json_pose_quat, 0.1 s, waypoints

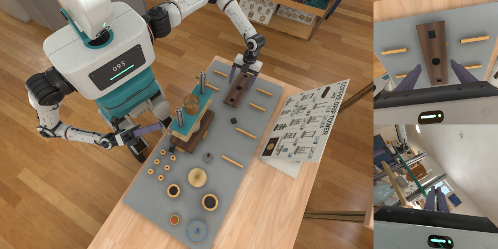R 341 -9 273, 51 76 40, 32 -60 74, 7. L 341 504 73, 6 -16 -99, 94 35 0, 98. Base. Camera 668 -91 970, -34 22 -91, 64 77 -5
{"right": {"position": [0.341, -0.009, 0.273], "rotation": [0.019, -0.316, -0.450, -0.835], "gripper": 0.007}, "left": {"position": [0.341, 0.504, 0.073], "rotation": [0.070, 0.568, 0.818, -0.049], "gripper": 0.098}, "base": [0.000, 0.000, 0.000]}

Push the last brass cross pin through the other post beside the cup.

{"right": {"position": [0.317, 0.022, 0.320], "rotation": [0.017, -0.226, -0.408, -0.885], "gripper": 0.000}, "left": {"position": [0.341, 0.505, 0.073], "rotation": [0.074, 0.570, 0.817, -0.054]}, "base": [0.000, 0.000, -0.001]}
